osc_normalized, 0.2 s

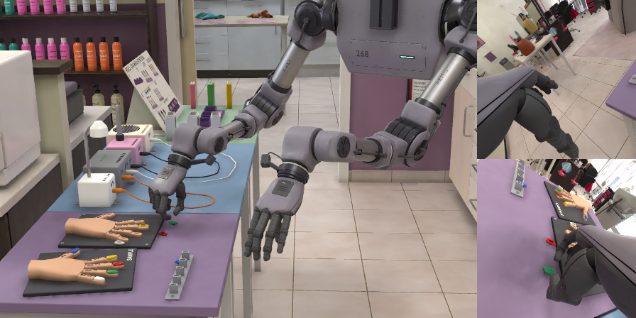R 444 -435 20, 2 0 -100, 100 -1 2, 11, tips 15 28 109, 22 64 109, 5 44 74, -11 40 66, -27 37 59. L 675 17 139, 14 -4 -99, -99 -11 -14, 96, tips 15 12 123, 26 -105 124, 5 -106 125, -16 -106 122, -40 -102 103. Base. Camera 1788 748 739, -78 -55 -30, -57 82 -2

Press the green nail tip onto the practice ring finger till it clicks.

[-0.004, 0.033, -0.049, -0.002, 0.007, 0.000, 0.76, 0.000, 0.000, 0.000, 0.000, 0.000, 0.000, 0.000, 0.000, 0.000, 0.000, 0.000, 0.000, 0.000, 0.000, 0.000, 0.000, 0.000, 0.000, 0.000, 0.000, 0.000, -1.00, 0.000, 0.000, 0.000, 0.000, 0.000, 0.000, 0.000, 0.000, 0.000, 0.000, 0.000, 0.000, 0.000, 0.000, 0.000, 0.000, 0.000, 0.000]
